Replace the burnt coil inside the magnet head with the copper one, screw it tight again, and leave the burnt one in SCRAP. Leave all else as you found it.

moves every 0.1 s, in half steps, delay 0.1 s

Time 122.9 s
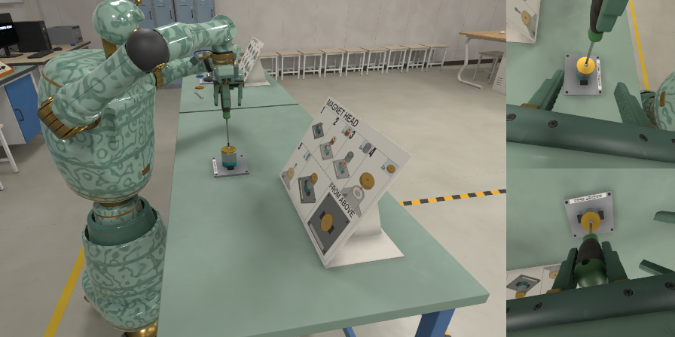C528 R475579509500600500470500596032e438528447 L476586531496567426400500505072e451568636

R498498500500396500500
R499498498500398500500
R499498498500396500500
R498500500500398500500
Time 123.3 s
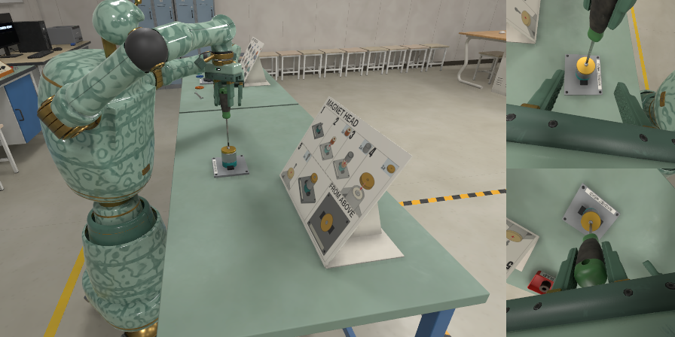C528 R475579509500600500411500546032e438528446 L476586531496567426400500505072e451568636

R500500500500396500500
R500498500500396500500
R498498501498398500500
R498498501498398500500
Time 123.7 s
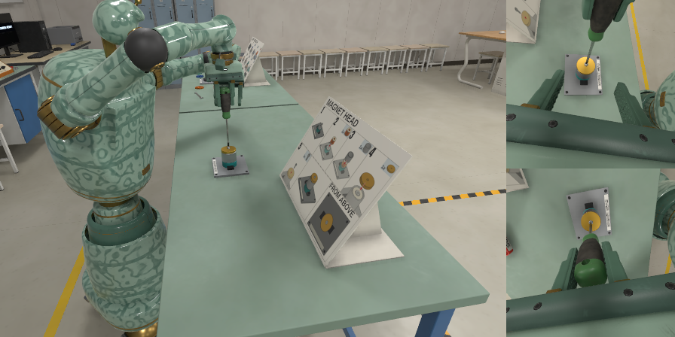C528 R475579509500600501405500470032e438527446 L476586531496567426400500505072e451568636

R502498500500398502500
R502500500500404502500
R500506500500440500500
R498510500
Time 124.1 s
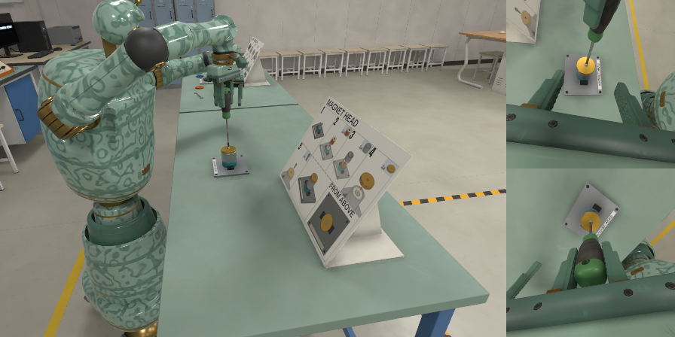C528 R476580509500600500448500414032e438527447 L476586531496567426400500505072e451568636

R498506500
R498504500500500500500
hold
hold
R498504500500544500500
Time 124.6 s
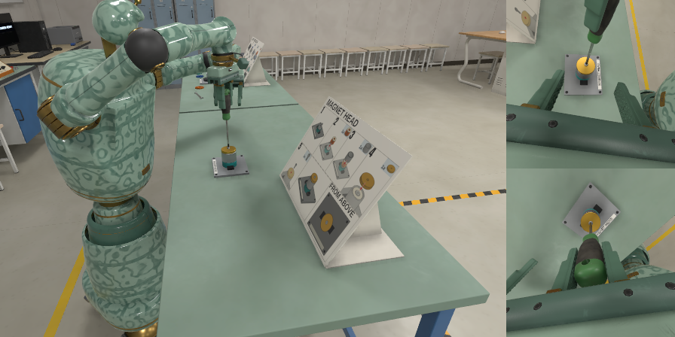C528 R476580509500600500452500413032e438528447 L476586531496567426400500505072e451568636

R498504500500588500500
R498504500500604500500
R498504500500604500500
R498504501500604500500
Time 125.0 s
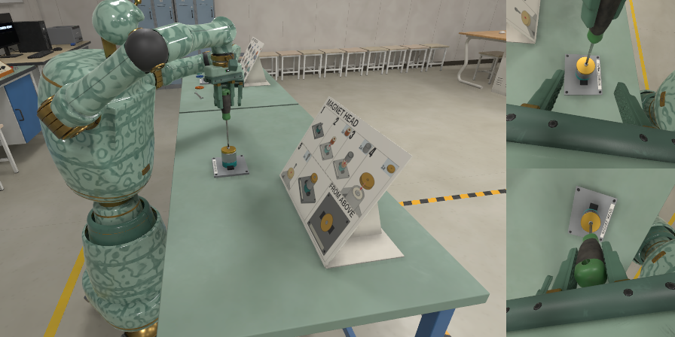C528 R475581509500600500415500448032e438528446 L476586531496567426400500505072e451568636

R498504501500604500500
R500504502500606500500
R499504498502606500500
R496504499502604499500
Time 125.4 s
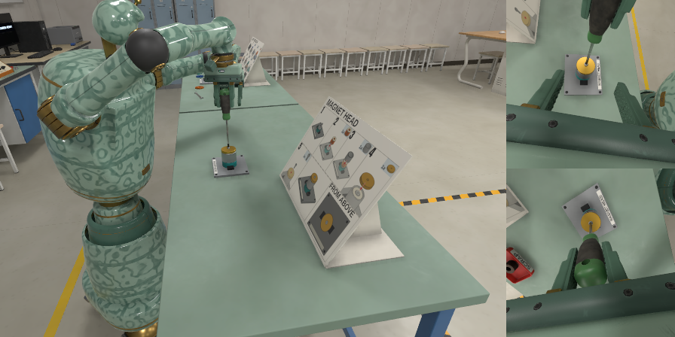C528 R475581509500600499403500523032e438528447 L476586531496567426400500505072e451568636

R496504501500606498500
R500504502500604500500
R499504504500606500500
R500504502500606500500
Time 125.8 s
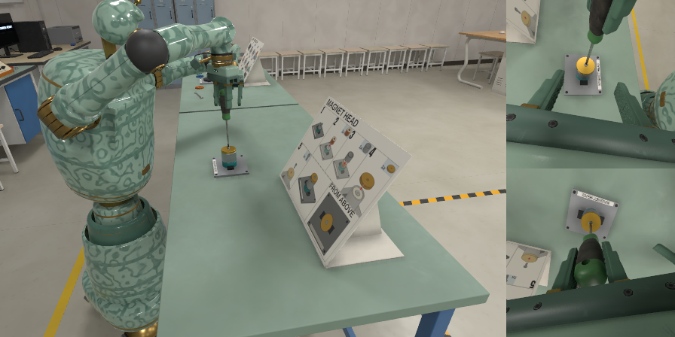C528 R475581509500600500447500585032e439528446 L476586531496567426400500505072e451568636

R500504500502604500500
R502504500502606500500
R501504502500606500500
R498504501500606498500
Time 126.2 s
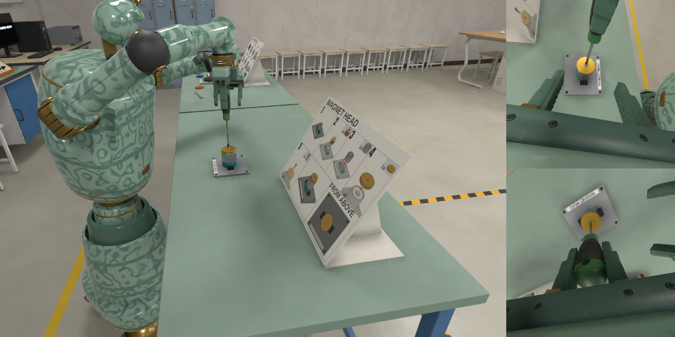C528 R475581509500600500523500597032e439529446 L476586531496567426400500505072e451568636

R498504501500606498500
R501504502500604500500
R501504502500604500500
R500504502500604498500
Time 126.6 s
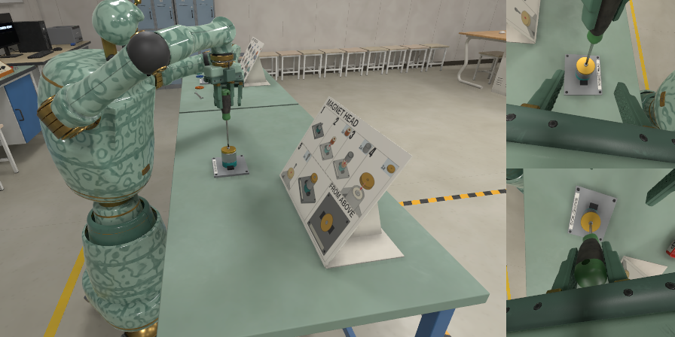C528 R475581509500600500585500552032e439529447 L476586531496567426400500505072e451568636

R500504498502606499500
R502504499502606500500
R502504499502598500500
R500498500500562500500
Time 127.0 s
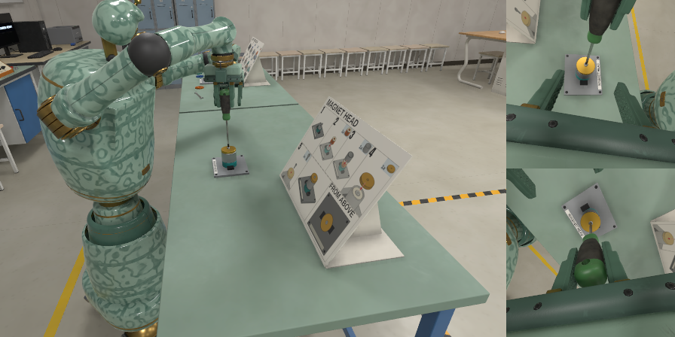C528 R476581509500600500597500477032e440530446 L476586531496567426400500505072e451568636

R500492500500516500500
R500490500500460500500
R496494499500418498500
R498498501500402500500
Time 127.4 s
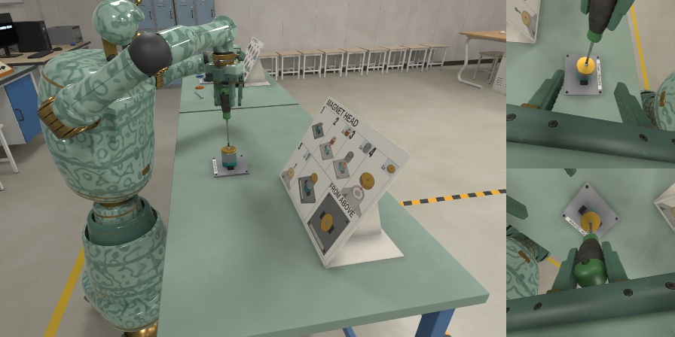C528 R476580509499600500594501465032e439530447 L476586531496567426400500505072e451568636

R498498500500398500500
R498498500500396500500
R498498501498396500500
R498498501498396500500
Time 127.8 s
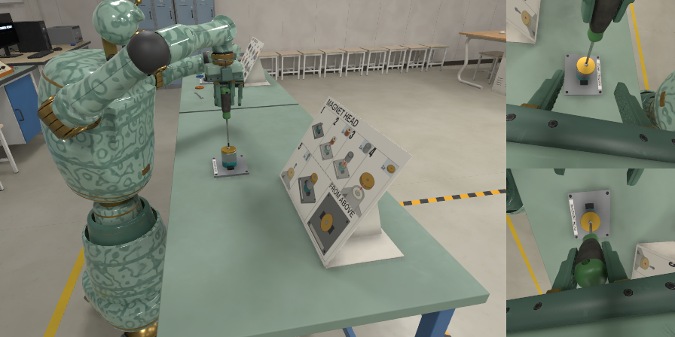C528 R475580509500600500592500539032e439529446 L476586531496567426400500505072e451568636

R498500500500398500500
R496500499500398500500
R497498497500398500500
R499496498500398500500
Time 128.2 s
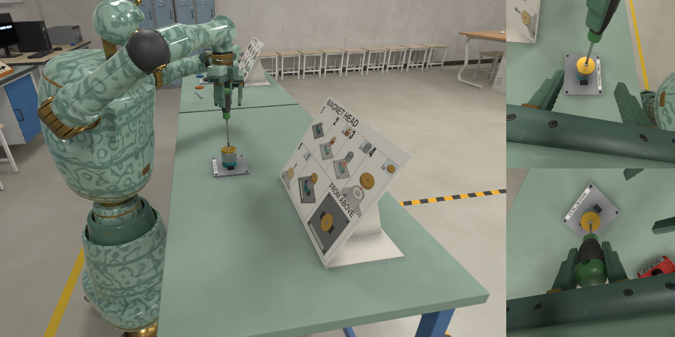C528 R475580509500600500537500593032e439528447 L476586531496567426400500505072e451568636

R498498500500396500500
R500500500500396500500
R499500498500396500500
R499498498500396500500
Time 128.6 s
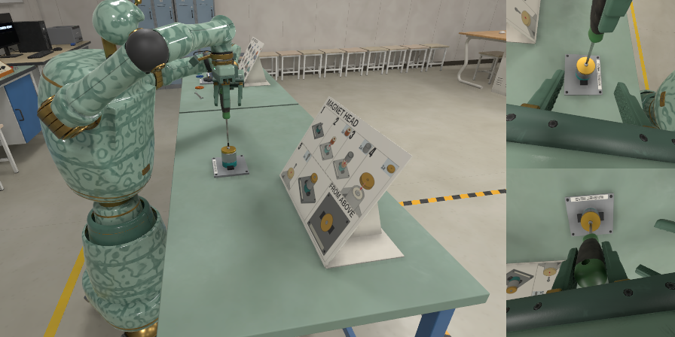C528 R475580509500600500461500592032e438528446 L476586531496567426400500505072e451568636

R499498498500396500500
R502498500500398502500
R502498500500398502500
R500500500500398500500
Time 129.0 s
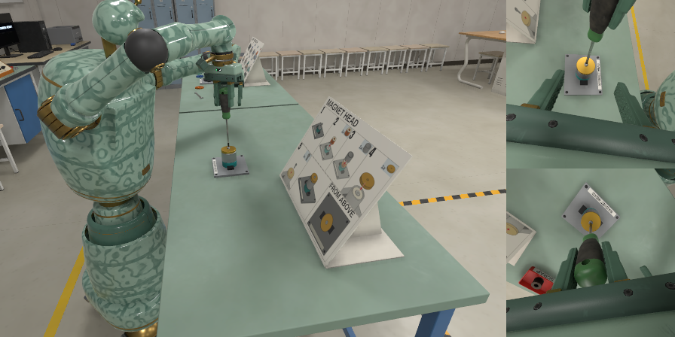C528 R475580509500600500407500537032e438528446 L476586531496567426400500505072e451568636

R500498500500396500500
R498498500500396500500
R498498500500396500500
R500498500500396500500
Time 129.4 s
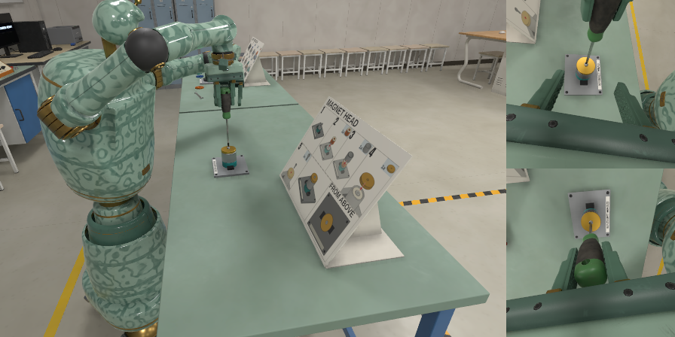C528 R476580509500600500408500461032e438528447 L476586531496567426400500505072e451568636

R500500500500404500500
R498506501498440500500
R498510501
R498508500500498500500
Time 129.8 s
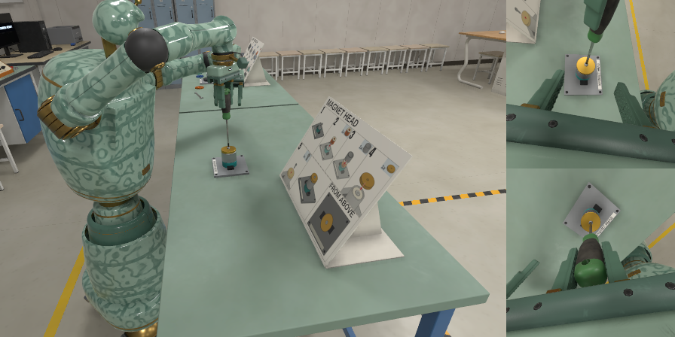C528 R476580509500600500450500413032e438528447 L476586531496567426400500505072e451568636

hold
hold
hold
R498504500500544500500
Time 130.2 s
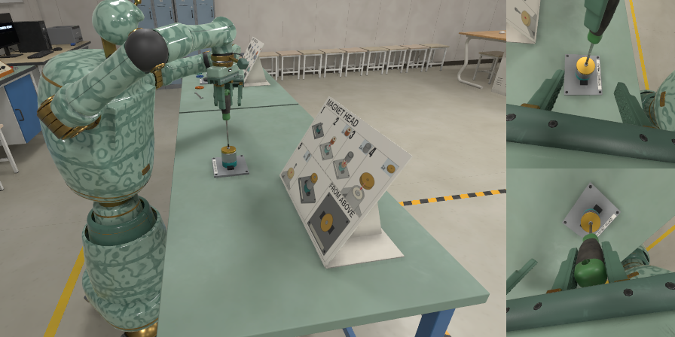C528 R476581509500600500451500413032e438528446 L476586531496567426400500505072e451568636

R498504500500588500500
R498504501500602500500
R498504501500604500500
R498504501500606500500
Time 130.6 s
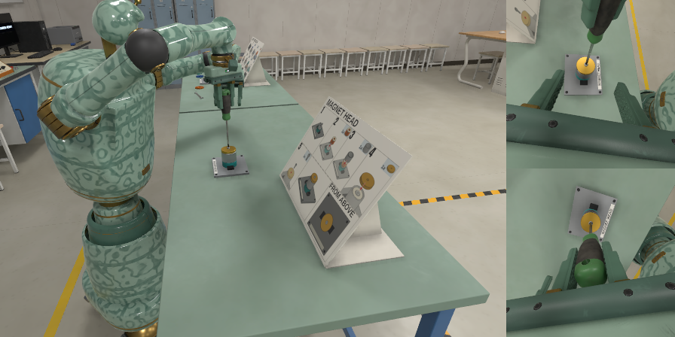C528 R475581509500600500415500448032e438528447 L476586531496567426400500505072e451568636

R499504498502606500500
R500504500502604500500
R500504502500604500500
R496504501500606498500
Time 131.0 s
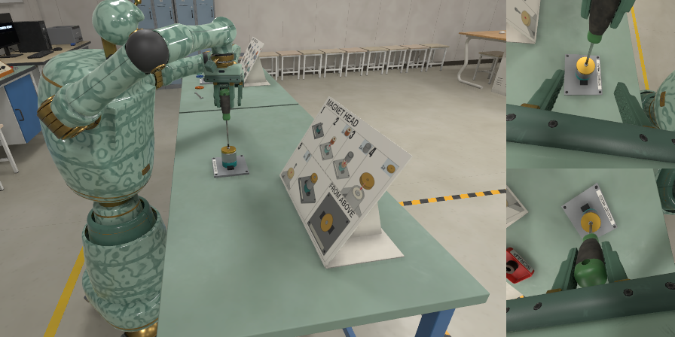C528 R475581509500600500403500523032e439528446 L476586531496567426400500505072e451568636

R498504501500606498500
R500504500502604500500
R500504502500604500500
R498504501500606498500
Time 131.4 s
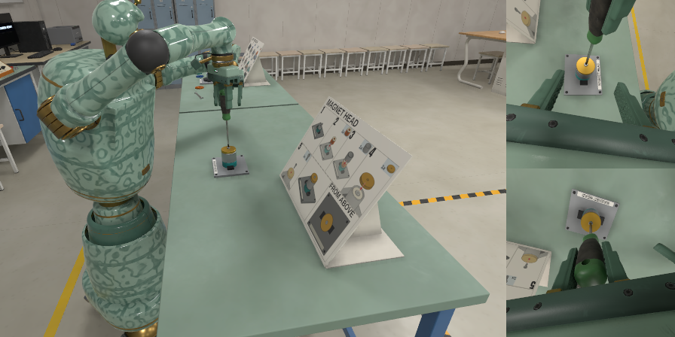C528 R475581509500600500447500585032e439529446 L476586531496567426400500505072e451568636

R498504501500606498500
R502504500502604500500
R501504502500604500500
R501504502500606500500
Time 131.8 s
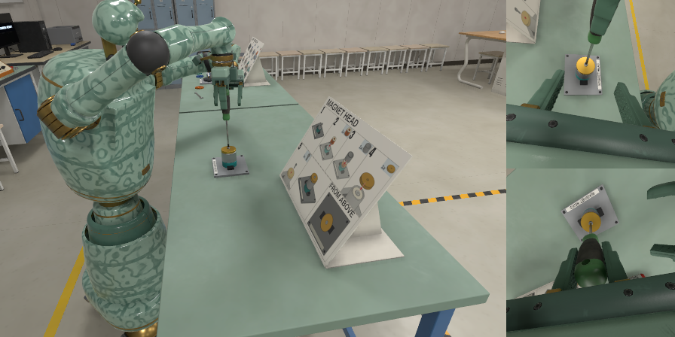C528 R475581509500600500523500597032e439529446 L476586531496567426400500505072e451568636

R500504502500606498500
R500504502500606498500
R499504498502606499500
R502504499502604500500
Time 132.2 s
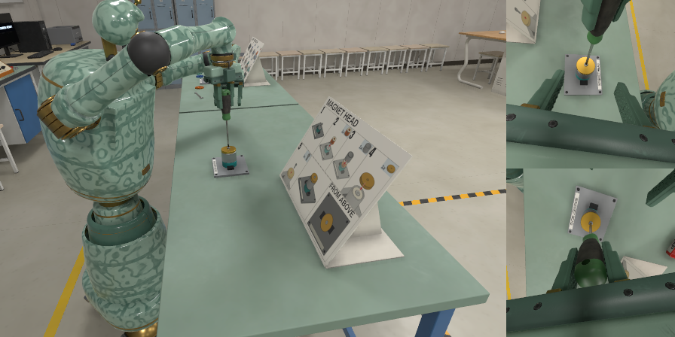C528 R475581509500600500585500552032e439530447 L476586531496567426400500505072e451568636

R502504500500604500500
R500504500500606500500
R502502500500598500500
R500496500500560500500
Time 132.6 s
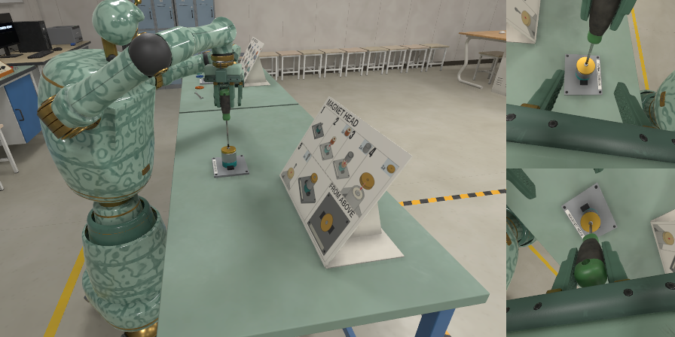C528 R475581509500600500597500476032e440530446 L476586531496567426400500505072e451568636

R500490500500516500500
R500490500500462500500
R498494500500418500500
R496498501500400500500
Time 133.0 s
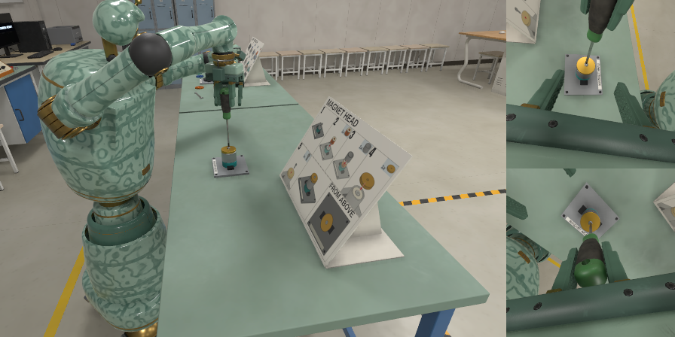C528 R476580509500600500593500464032e440530447 L476586531496567426400500505072e451568636

R498498500500398500500
R498498500500396500500
R498498500500396500500
R498500500500396500500
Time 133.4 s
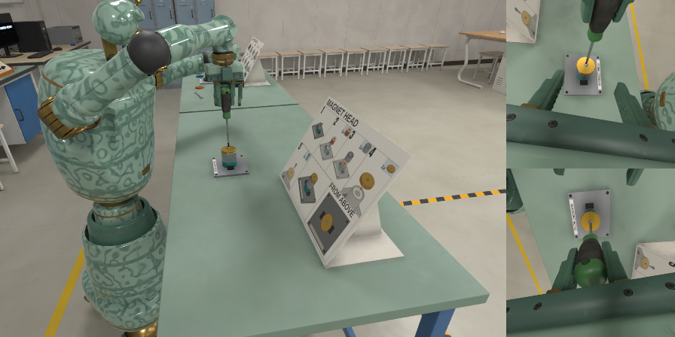C528 R476580509500600500592500539032e439529447 L476586531496567426400500505072e451568636

R498500500500398500500
R498498500500398500500
R498498500500398500500
R498498500500396500500
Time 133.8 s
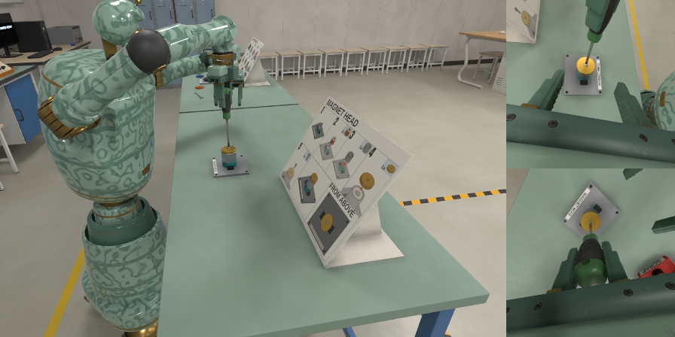C528 R475580509500600500537500593032e439529447 L476586531496567426400500505072e451568636

R498498500500396500500
R499498498500396500500
R499498498500396500500
R498498500500396500500
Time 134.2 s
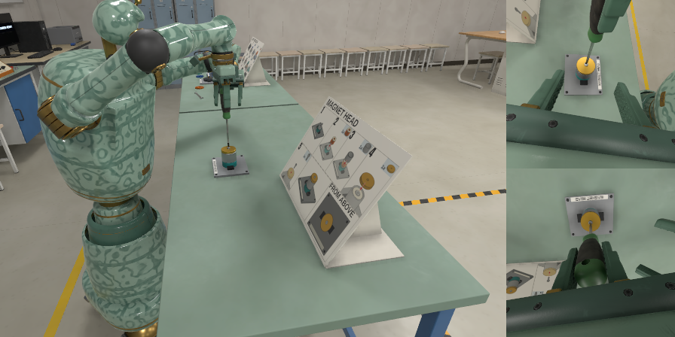C528 R475580509500600500461500592032e438528447 L476586531496567426400500505072e451568636

R498498500500398500500
R498500500500398500500
R500500500500398500500
R499498498500398500500
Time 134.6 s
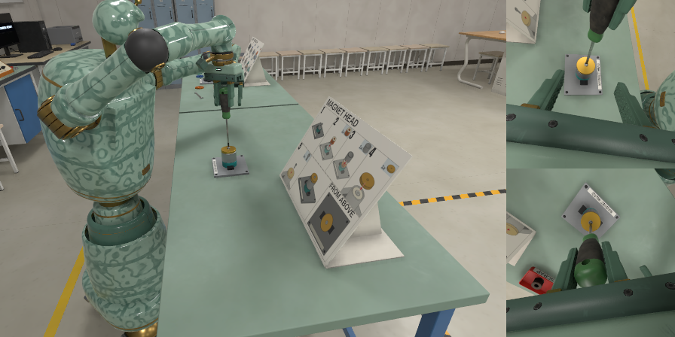C528 R475580509500600500407500537032e438528446 L476586531496567426400500505072e451568636

R499498498500396500500
R502498500500396502500
R501500504498396501500
R500500500500396500500
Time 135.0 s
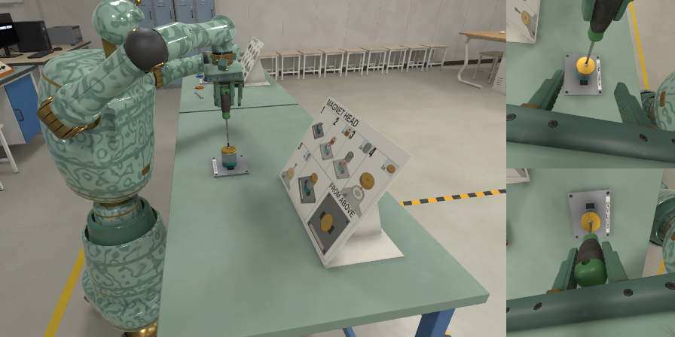C528 R476580508500600500408500461032e438528446 L476586531496567426400500505072e451568636

R498498500500404500500
R498504500500440500500
R498510500
R498508500
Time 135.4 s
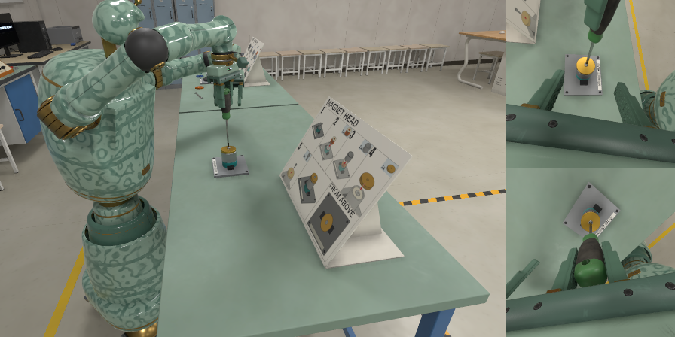C528 R476580509500600500450500413032e438528447 L476586531496567426400500505072e451568636

R498502500500500500500
hold
hold
R498504500500544500500
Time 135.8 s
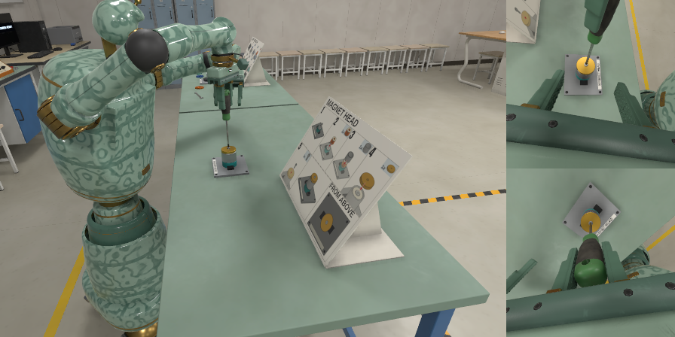C528 R476581509500600500451500413032e438528446 L476586531496567426400500505072e451568636

R498504500500588500500
R498504500500602500500
R498504501500604500500
R498504501500604500500
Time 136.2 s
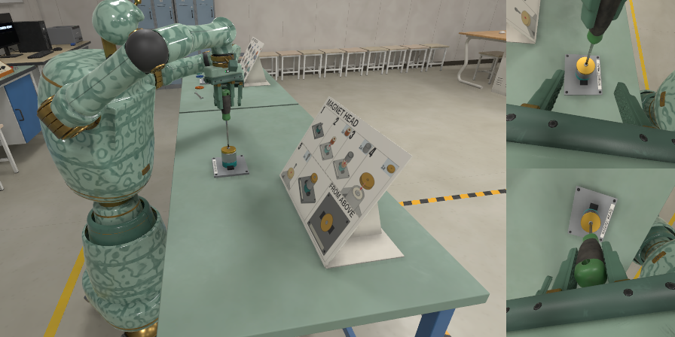C528 R475581509500600500415500447032e438528446 L476586531496567426400500505072e451568636

R498504501500606500500
R499504498502604500500
R498504500502604500500
R498504501500606500500
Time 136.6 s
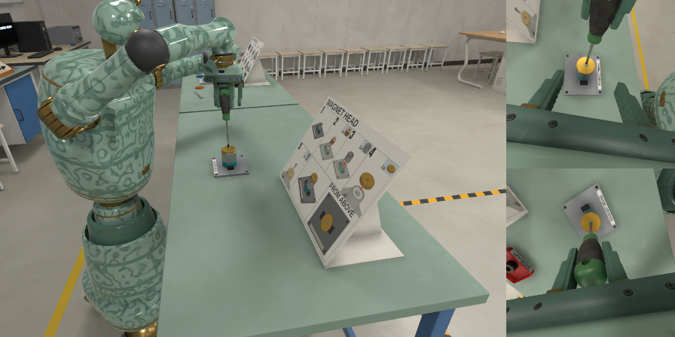C528 R475581509500600500403500523032e439528446 L476586531496567426400500505072e451568636

R498504501500606500500
R500504502500606500500
R500504502500604500500
R500504502500604500500
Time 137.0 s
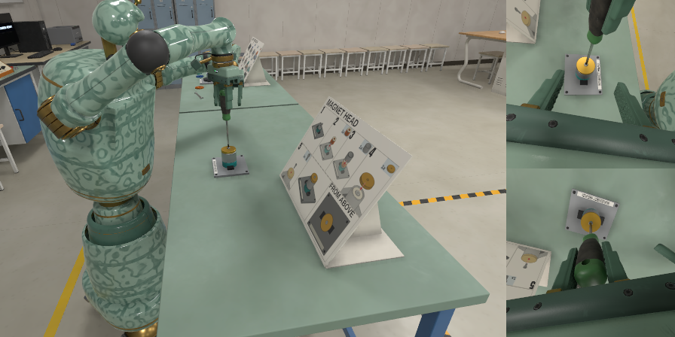C528 R475581509500600500447500585032e439529446 L476586531496567426400500505072e451568636

R498504501500604498500
R498504501500606498500
R501504502500606500500
R502504500502606500500
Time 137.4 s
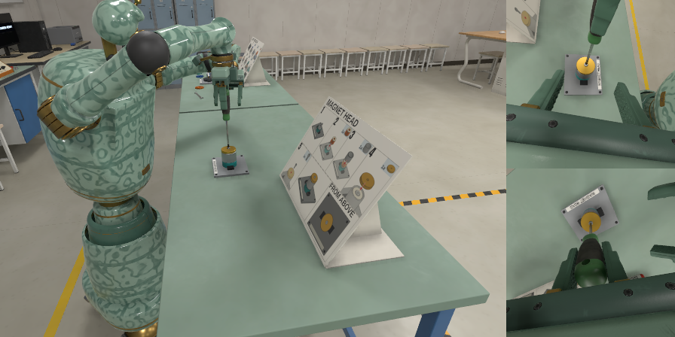C528 R475581509500600500522500597032e439529446 L476586531496567426400500505072e451568636

R500504502500604498500
R500504502500606498500
R501504502500606500500
R502504499502606500500
